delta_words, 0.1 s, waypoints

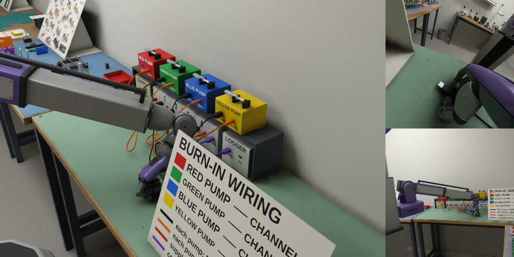R -109 735 837, 10 97 -22, -95 2 -32, 9, tips 17 27 104, 18 67 104, 7 36 86, -8 31 78, -18 32 70. Base. Camera 1530, 0 51 86, 100 1 0

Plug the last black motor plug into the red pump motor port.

R right 1 down 3 tipaway 0 close 3t500503500i500498501m500501499r500500499l500500501 B500500500
